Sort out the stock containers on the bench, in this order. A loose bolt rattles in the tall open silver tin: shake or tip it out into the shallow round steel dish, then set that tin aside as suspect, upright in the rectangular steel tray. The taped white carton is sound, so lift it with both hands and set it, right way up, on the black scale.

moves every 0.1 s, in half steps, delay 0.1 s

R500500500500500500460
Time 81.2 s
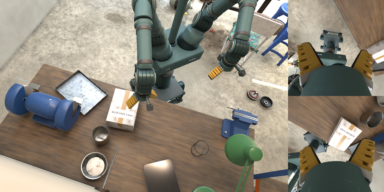C562 R512700349500600500412500453087e510632431 L616699393500600500411500454087e633630474

R483504495497502500460
R458510490493504498460
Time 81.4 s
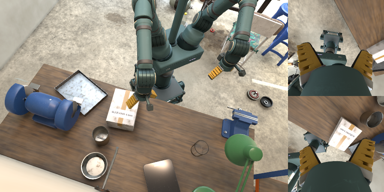C562 R512700349500600500411500453087e510632431 L616699393500600500411500454087e633630474

R431520484486508496500
R410532480477512493460
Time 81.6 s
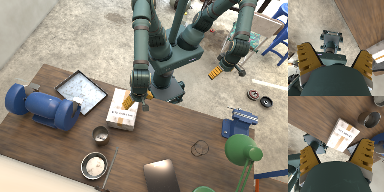C562 R506702348501600496410499455079e509632431 L616699393500600500411500454087e633630474

R403542481471514493475
R401548482468516492500
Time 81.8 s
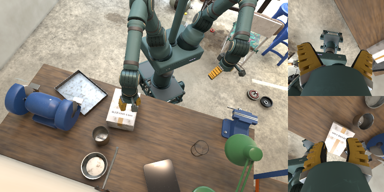C562 R496706345504599487408498460049e507633431 L616699393500600500411500454087e633630474

R405552481471516493500
R408556481471516493500
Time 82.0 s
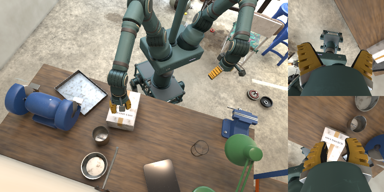C562 R485711343505597475406497466045e505634431 L616699394500600500411500454087e633630474

R411562482471516493500
R412566483468516492500
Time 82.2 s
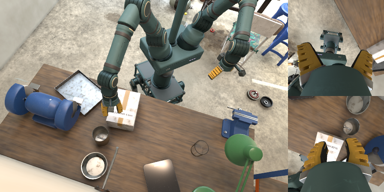C562 R475717341507593465404496472045e503636429 L616699393500600500411500454087e633630474

R417570482468516492500
R421570481468518492500
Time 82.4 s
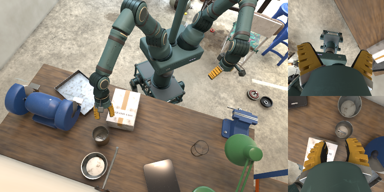C562 R466725339507589454402496478045e499639427 L616699393500600500411500454087e633630474

R430570479467518491500
R444566481465518492500
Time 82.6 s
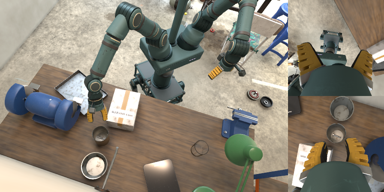C562 R457732337506582444401497485045e494643424 L616699393500600500411500454087e633630474

R457560481472516494500
R472550481483510495500
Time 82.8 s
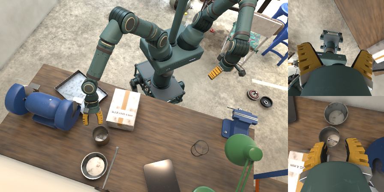C562 R451740335504575434400499492045e487649423 L616699393500600500411500454087e633630474

R488534482490504498500
hold
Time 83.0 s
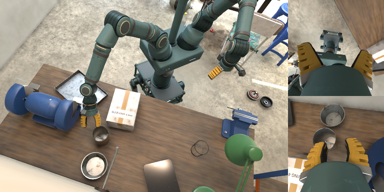C562 R449745333504572430400500495045e482654422 L616699393500600500411500454087e633630474

hold
R501498502
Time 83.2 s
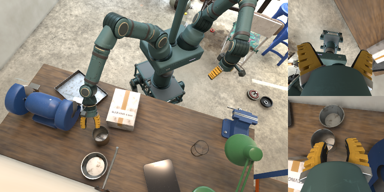C562 R448745332503571429400500495045e480656422 L616699393500600500411500454087e633630474

hold
R502510493
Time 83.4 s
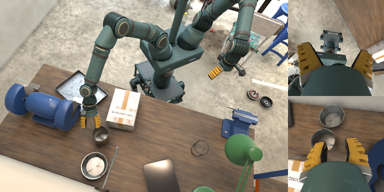C562 R449745332503571429400500495045e480655422 L616699393500600500411500454087e633630474

R503524485
R506538475
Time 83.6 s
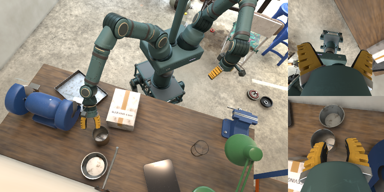C562 R449747331503571429400500495045e480656421 L616699393500600500411500454087e633630474

R505548468
R503550469
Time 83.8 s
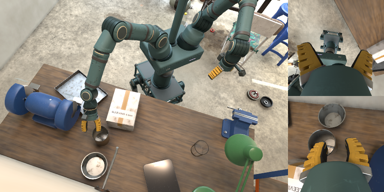C562 R449751328504571429400500495045e478659419 L616699393500600500411500454087e633630474

R502538473
R502524483
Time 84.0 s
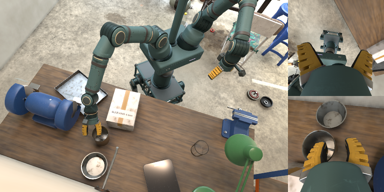C562 R450757325504571430400500495045e476664416 L616699393500600500411500454087e633630474

hold
hold
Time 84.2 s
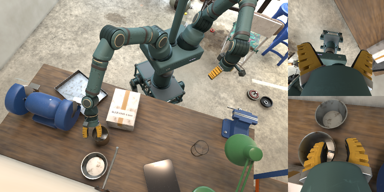C562 R450759324504571429400500495045e476667414 L616699393500600500411500454087e633630474

R498500501500500500460
R498500501500500500460
R500500500500500500460
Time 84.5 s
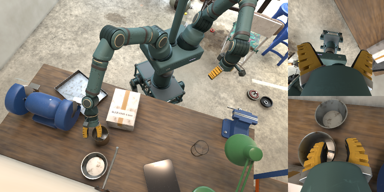C562 R450759324504571430400500495045e476667414 L616699393500600500411500454087e633630474

hold
R499500498500500500473
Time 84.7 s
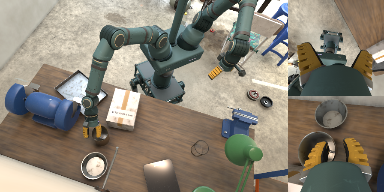C562 R450759324504571430400500495028e476667414 L616699393500600500411500454087e633630474

hold
hold
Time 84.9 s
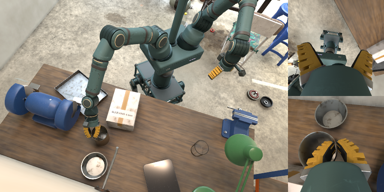C562 R450759324503571430400500495004e476667414 L616699393500600500411500454087e633630474

hold
hold
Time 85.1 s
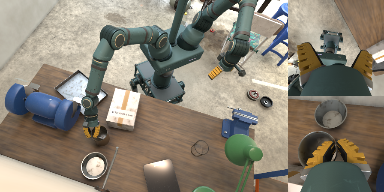C562 R450758324503571430400500495002e476667414 L616699393500600500411500454087e633630474

R499486498
R497458493498498501500
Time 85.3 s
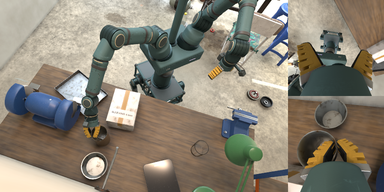C562 R450758324503571430400500495001e476667414 L616699393500600500411500454087e633630474

R490440485500492510500
R487436480503486520500
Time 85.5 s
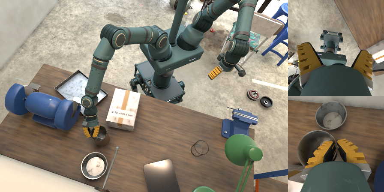C562 R449755323504571429400500495001e477665414 L616699393500600500411500454087e633630474

R486446476505482529500
R484456474508484532500
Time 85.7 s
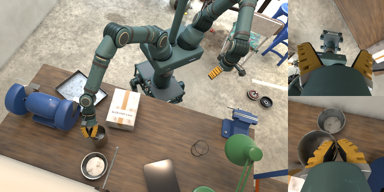C562 R448747321502572430401492489001e481662413 L616699394500600500411500454087e633630474

R483462473508486535500
R486466473508486532500
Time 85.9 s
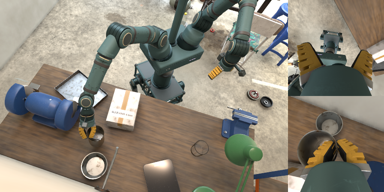C562 R446743318497574433404480482001e485660411 L616699393500600500411500454087e633630474

R487472472508486532500
R486478470511486532500
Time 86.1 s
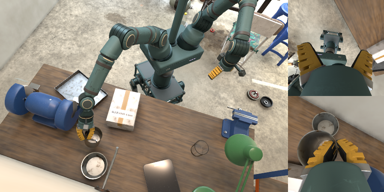C562 R444739315492575435408469476001e488660408 L616699393500600500411500454087e633630474

R487484467512486534500
R488488466512488534500
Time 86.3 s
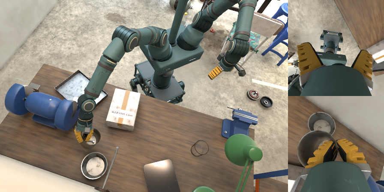C562 R443736312486576437414459469001e491661405 L616699393500600500411500454087e633630474

R488492466513488533500
R488496466513488533500
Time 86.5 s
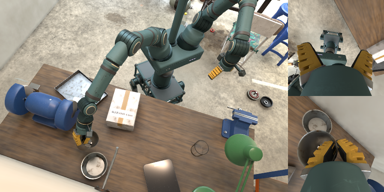C562 R441735308479577440422450463001e495663401 L616699393500600500411500454087e633630474

R490504465513488533500
R491508466515490532500
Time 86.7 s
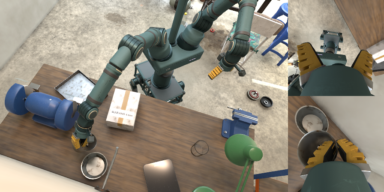C562 R440735304472577443431443457001e498666397 L616699393500600500411500454087e633630474

R494512467516490533500
R494516467516492533500
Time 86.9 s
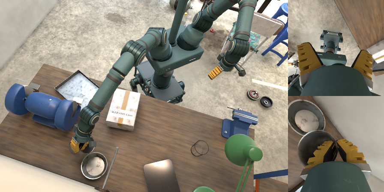C562 R439736300465577446440437450001e501670392 L616699393500600500411500454087e633630474

R495524468516494533500
R495530468518494532500
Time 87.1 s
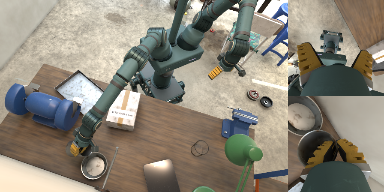C562 R438737297457575449450434444001e505676388 L616699393500600500411500454087e633630474

R496534470516494533500
R497540471515496534500
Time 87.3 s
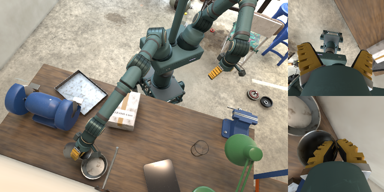C562 R438740293450573453459432439001e508683384 L616699393500600500411500454087e633630474

R499544473511496530500
R495548478508498519500
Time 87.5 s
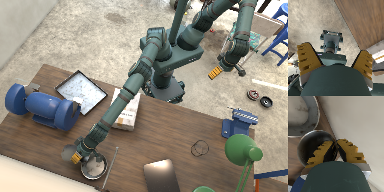C562 R437745290441568456469431434001e510691380 L616699393500600500411500454087e633630474

R493536488503500510500
R496516495
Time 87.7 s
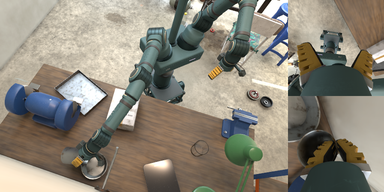C562 R437750287436565458475431431001e510700379 L616699393500600500411500454087e633630474

hold
hold
